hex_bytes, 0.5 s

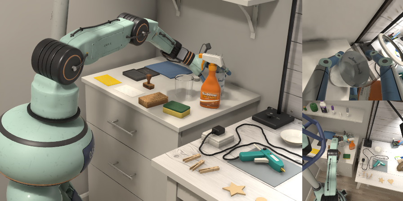R 319 779 1996, 88 46 -9, -10 0 -99, 71, tips 0 -33 153, 37 24 151, -44 29 151. Camera 870, 1 41 91, 100 -2 0

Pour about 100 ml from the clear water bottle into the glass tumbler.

8108007FA800800800A478008707BB7D67AA7E78087D77FC
